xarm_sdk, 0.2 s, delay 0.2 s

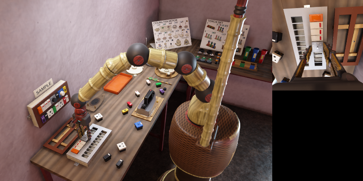R 638 323 69, 0 0 -100, 100 0 0, 43. Base. Camera -47 1026 1122, 35 -72 -61, -90 -44 0
arm.set_servo_cartesian([637.9, 322.7, 68.8, 179.9, -0.2, 90.1])
arm.set_gripper_position(276)
base.move(0.0, 0.0, 0.0)

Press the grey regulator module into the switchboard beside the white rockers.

arm.set_servo_cartesian([637.8, 322.5, 49.8, 179.9, -0.2, 90.2])
arm.set_gripper_position(211)
